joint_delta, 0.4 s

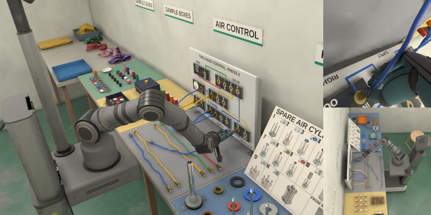R joints 46 62 27 96 -82 -45 -83, 617 -71 82, 99 -3 -10, 0 94 -34, 5, tips 13 30 104, 18 47 105, 4 48 105. Torso joints 581. Base. Camera -78 -1028 881, 33 81 -48, 89 -44 -12

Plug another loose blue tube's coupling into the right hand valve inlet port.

R496500499489493502514495t500508497i500494498m500496499 B500500500
